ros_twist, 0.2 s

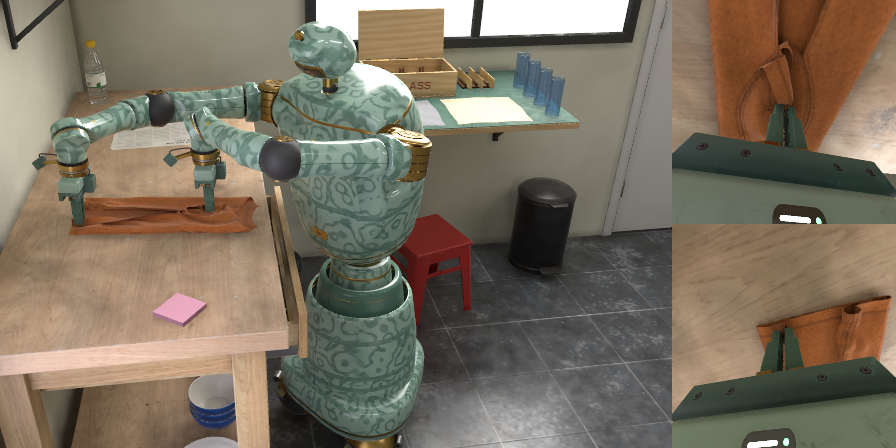R 682 -285 907, 5 -4 -100, -65 -76 0, 5. L 413 -129 910, 0 1 -100, -65 -76 -1, 4. Base. Camera 1245 1217 1737, -60 -63 -49, -73 68 1

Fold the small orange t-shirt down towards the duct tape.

right_twist: {linear: {x: -0.001, y: -0.002, z: -0.005}, angular: {x: 0.02, y: 0.06, z: 0.01}}
right_gripper: {position: 0.018}
left_twist: {linear: {x: -0.002, y: -0.001, z: -0.006}, angular: {x: 0.00, y: 0.00, z: 0.00}}
left_gripper: {position: 0.017}
cmd_vel: {linear: {x: 0.000, y: 0.000}, angular: {z: 0.00}}
